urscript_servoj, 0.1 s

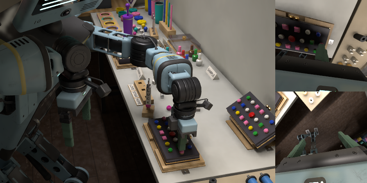R joints 23 118 34 131 -53 89 -129, 332 -315 260, 0 0 -100, 0 -100 0, 110. L joints 118 -10 -88 49 87 -91 85, 577 -84 71, -1 0 -100, 44 -90 -1, 0. Torso joints 357. Base. Camera 670 -1060 827, -21 84 -50, 97 24 0
servoj([0.4096, 2.0623, 0.5894, 2.2839, -0.9222, 1.5542, -2.2546]) # right
rq_move(0) # right
servoj([2.0682, -0.1777, -1.5285, 0.8535, 1.5153, -1.5895, 1.4909]) # left
rq_move(255) # left
set_torso([0.357])
set_base([0.000, 0.000, 0.0000])

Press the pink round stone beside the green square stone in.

servoj([0.4067, 2.0621, 0.5884, 2.2810, -0.9240, 1.5531, -2.2575]) # right
servoj([2.0441, -0.1831, -1.5373, 0.8403, 1.4979, -1.5681, 1.4835]) # left
